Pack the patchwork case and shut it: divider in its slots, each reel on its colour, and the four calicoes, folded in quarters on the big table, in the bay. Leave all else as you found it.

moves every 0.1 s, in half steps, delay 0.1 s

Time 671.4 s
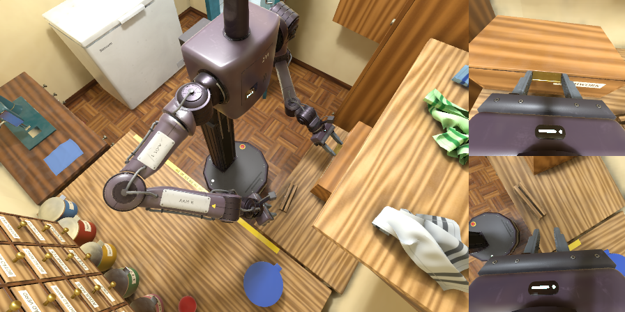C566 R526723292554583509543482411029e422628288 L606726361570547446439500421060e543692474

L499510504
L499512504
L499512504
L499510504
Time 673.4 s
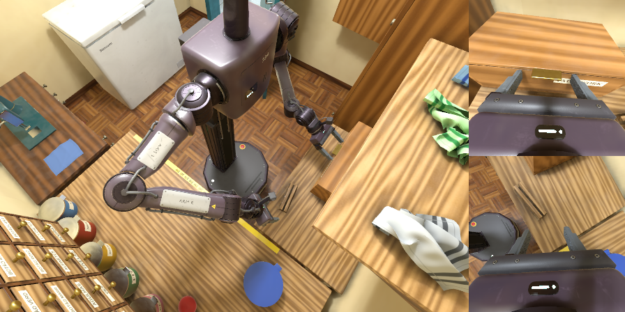C566 R526723292554583510543482411071e423628288 L606728361570547447439500420100e542692474

R499498502500500500500
hold
R499498502
hold
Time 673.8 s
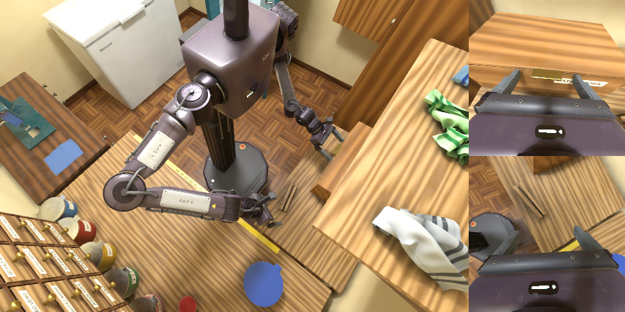C566 R526723292554583509543482411110e423628288 L606728361570547447440500420110e542692474

hold
B497500500
B487500500
B472500500
L493494509 B458500500
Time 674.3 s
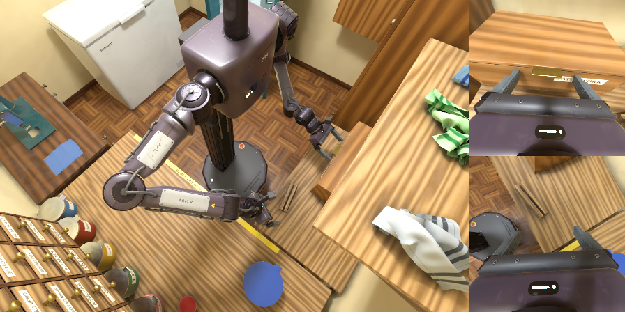C566 R524724293554584510543483411110e421628290 L604728363570548447440500420110e540692475

B448500499
B444500499
B446500500
B453500500
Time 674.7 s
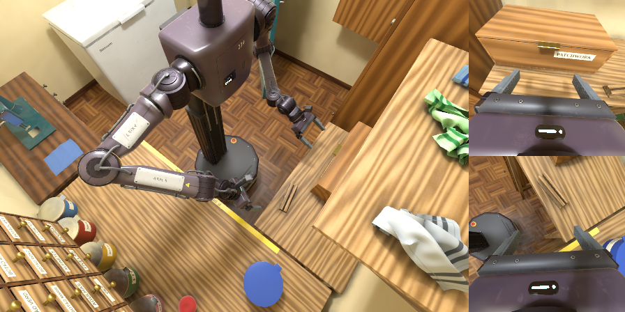C566 R504723309555583509542482411110e403628304 L584727379570547446439500421110e524692489

B465500500
B479500500
hold
hold
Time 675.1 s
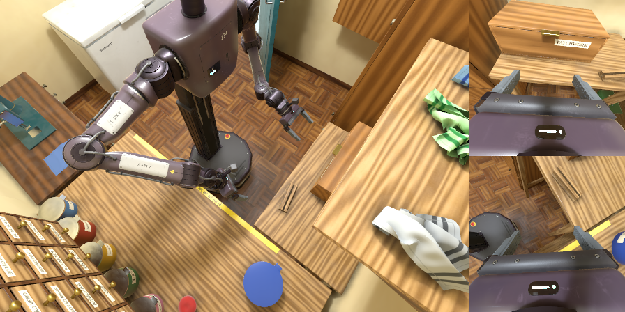C566 R494723318555583509543482411110e391628313 L574727387570547446439500420110e511692499

B500500500
hold
hold
hold
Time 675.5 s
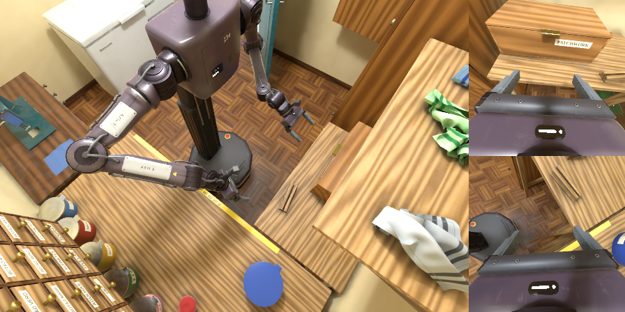C566 R495724316554583509543482411110e391628313 L575728386570547447439500420110e511692499

hold
hold
hold
hold
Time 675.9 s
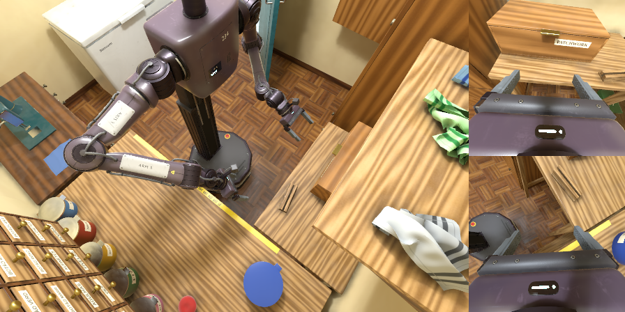C566 R494723317554583509543482411110e391628314 L574727387570547446439500420110e511692499

hold
hold
hold
hold
